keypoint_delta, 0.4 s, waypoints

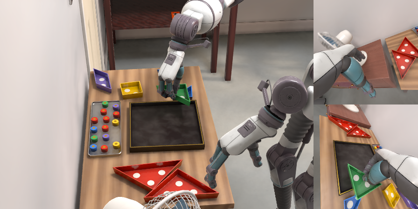R 46 1046 1441, 6 99 8, -63 10 -77, 0, tips 21 50 153, 29 68 154, 5 68 154. L 189 885 875, 0 100 0, 91 0 40, 119, tips 21 13 152, 30 -130 154, 6 -130 154. Base. Camera 1132, -1 61 79, 100 1 0

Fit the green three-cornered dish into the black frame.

R522509466501501499500501500t503522491i500486494m501493497 L499500500501500501501499501t500500500 B500500500
